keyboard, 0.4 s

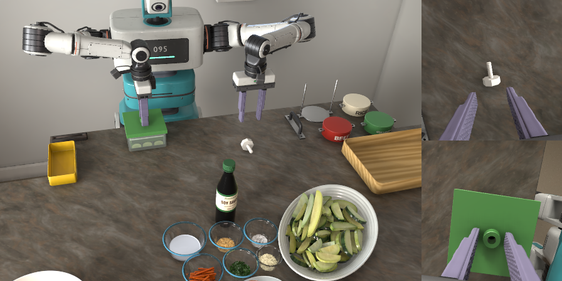R -203 933 1322, 0 100 0, -25 0 97, 42. L 162 880 1275, 0 100 0, -97 0 -25, 50. Base. Camera 1022, 2 61 79, 100 -3 0

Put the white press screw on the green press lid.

R> a1 r5 s1 L> a1 f6 w1 k1
